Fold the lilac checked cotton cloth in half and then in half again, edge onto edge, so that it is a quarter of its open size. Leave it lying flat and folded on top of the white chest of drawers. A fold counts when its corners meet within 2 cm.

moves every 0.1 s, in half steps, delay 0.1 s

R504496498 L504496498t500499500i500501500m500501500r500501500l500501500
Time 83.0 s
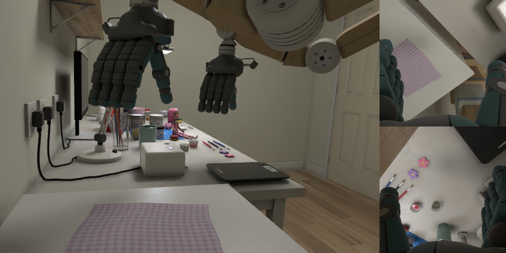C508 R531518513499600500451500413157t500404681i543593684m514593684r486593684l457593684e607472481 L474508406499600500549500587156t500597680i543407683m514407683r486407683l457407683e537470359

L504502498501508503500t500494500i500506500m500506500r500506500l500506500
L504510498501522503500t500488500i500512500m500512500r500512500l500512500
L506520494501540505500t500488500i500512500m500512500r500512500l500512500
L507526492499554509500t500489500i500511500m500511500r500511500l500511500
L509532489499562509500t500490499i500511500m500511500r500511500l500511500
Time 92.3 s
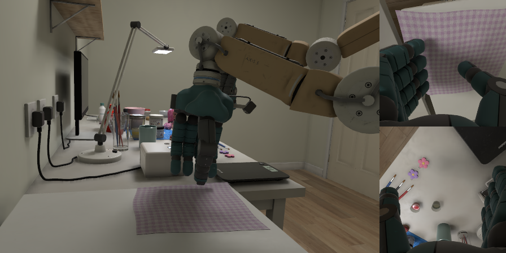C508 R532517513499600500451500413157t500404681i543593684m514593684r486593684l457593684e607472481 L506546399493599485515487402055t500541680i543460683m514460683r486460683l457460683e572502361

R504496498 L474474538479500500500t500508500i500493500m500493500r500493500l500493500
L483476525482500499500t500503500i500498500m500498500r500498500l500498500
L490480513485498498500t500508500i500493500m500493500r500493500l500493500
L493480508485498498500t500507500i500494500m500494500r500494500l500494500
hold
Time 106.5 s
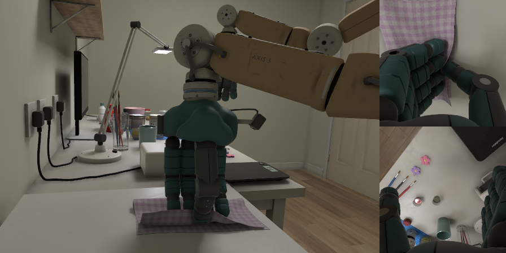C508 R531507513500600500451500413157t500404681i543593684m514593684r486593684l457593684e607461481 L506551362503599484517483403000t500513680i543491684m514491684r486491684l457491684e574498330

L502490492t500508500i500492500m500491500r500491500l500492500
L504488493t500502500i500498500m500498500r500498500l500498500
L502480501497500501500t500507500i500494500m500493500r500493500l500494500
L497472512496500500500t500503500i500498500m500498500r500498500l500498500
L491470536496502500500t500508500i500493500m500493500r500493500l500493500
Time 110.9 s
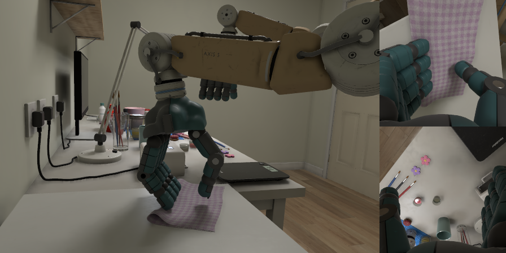C508 R531507513500600500451500413157t500404681i543593684m514593684r486593684l457593684e607461481 L500551385520598498597480490041t500535680i543468683m514468683r486468683l457468683e558487343

L497508510501466498500
L498508508499470497500i500497501r500497501l500497501
L500508504499478497500m500497501
L502508501
Lr500496501
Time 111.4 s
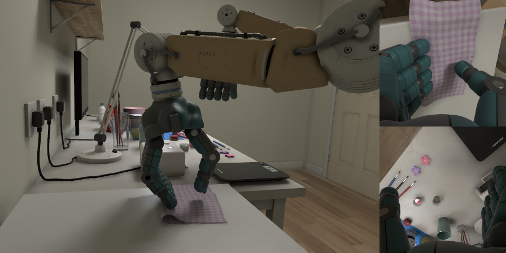C508 R531507513500600500451500413157t500404681i543593684m514593684r486593684l457593684e607461481 L498551388520598504596480517041t500535680i543468683m514468683r486468683l457468683e557486343

L504506498499498497500i500496501l500496501
Lm500496501
hold
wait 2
L505508496
L506508494499502497500
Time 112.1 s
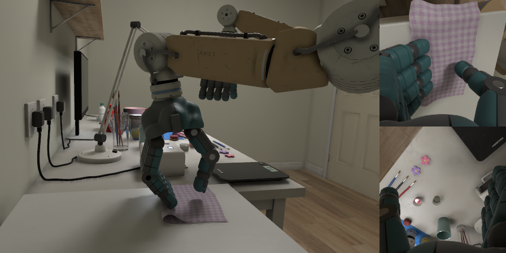C508 R531507513500600500451500413157t500404681i543593684m514593684r486593684l457593684e607461481 L498551388520598504596480519041t500535680i543468683m514468683r486468683l457468683e557486343

L507508488499504497500r500496501
L509506484499504497500i500496501l500496501
L508508482499504497500
Lm500497501
L507508488
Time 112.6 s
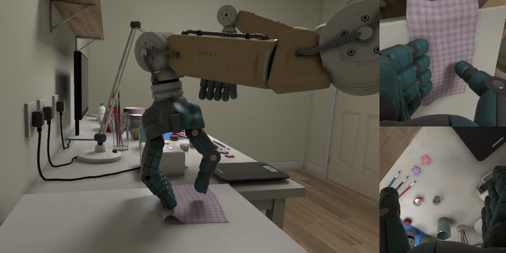C508 R531507513500600500451500413157t500404681i543593684m514593684r486593684l457593684e607461481 L499551387519598504597480516042t500535680i543467684m514467684r486467684l457467684e557487341

Lm500498501
Li500498501r500498501l500498501
hold
hold
L503484495i500499501m500499501l500499501
L507472492498504496500t500503500i500496500m500496500r500496500l500496500
